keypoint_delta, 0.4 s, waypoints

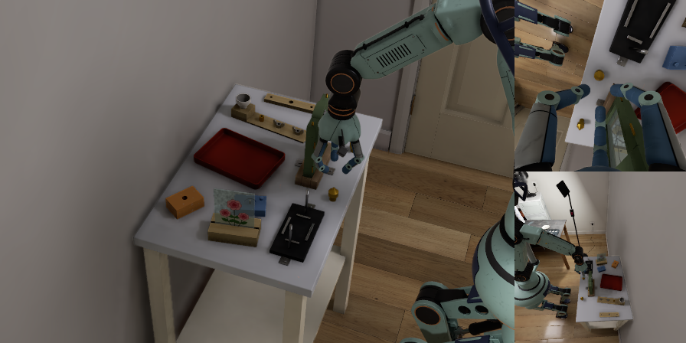R 195 1207 1339, 0 100 0, -86 0 51, 36, tips 0 -26 147, 22 13 146, -22 13 147. Base. Camera 1315, 1 68 74, 100 -1 0

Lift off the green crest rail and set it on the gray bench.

R471393576514499503490500498t500495500i504502500m495502500 B500500500
